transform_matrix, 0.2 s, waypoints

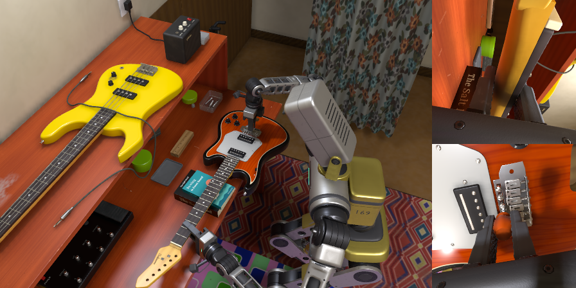R 334 -372 100, 2 5 -100, -28 -96 -5, 17. L 518 145 85, 78 -63 -1, -3 -5 100, 22. Base. Camera 263 916 1368, 12 -67 -73, -99 -15 -3
right matrix: 0.961 -0.277 0.020 0.334 -0.277 -0.959 0.051 -0.372 0.005 -0.055 -0.998 0.100; gripper: 0.017
left matrix: 0.626 -0.027 0.779 0.518 0.778 -0.053 -0.627 0.145 0.059 0.998 -0.012 0.085; gripper: 0.022
base: 0.000 0.000 0.000

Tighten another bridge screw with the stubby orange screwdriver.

right matrix: 0.980 0.198 0.017 0.334 0.197 -0.979 0.053 -0.372 0.028 -0.049 -0.998 0.098; gripper: 0.010
left matrix: 0.626 -0.024 0.779 0.518 0.778 -0.049 -0.627 0.145 0.053 0.998 -0.012 0.081; gripper: 0.000
